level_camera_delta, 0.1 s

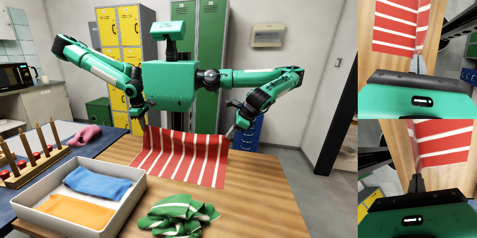R -186 369 806, 11 99 13, -28 16 -95, 2. L 226 361 685, -39 89 24, 29 -13 95, 2. Base. Camera 516, 0 38 93, 100 0 0

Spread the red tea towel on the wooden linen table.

R493504477503500499498 L492502476505499498503 B500500500
